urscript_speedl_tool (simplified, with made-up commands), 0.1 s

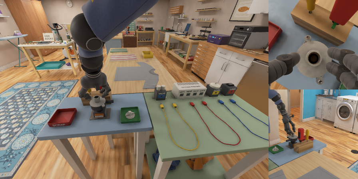R -209 347 466, -24 89 38, 85 0 52, 49, tips 0 -36 177, 15 35 178, -15 35 178. Base. Camera 501, 0 56 83, 100 0 0

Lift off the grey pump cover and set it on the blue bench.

speedl(in_tool([-0.023, 0.000, 0.044, 0.00, 0.00, 0.00]), a=5)
rq_move(182)
set_thumb([0.000, 0.000, 0.000])
set_index([0.000, 0.000, 0.000])
set_middle([0.000, 0.000, 0.000])
set_base([0.000, 0.000, 0.00])
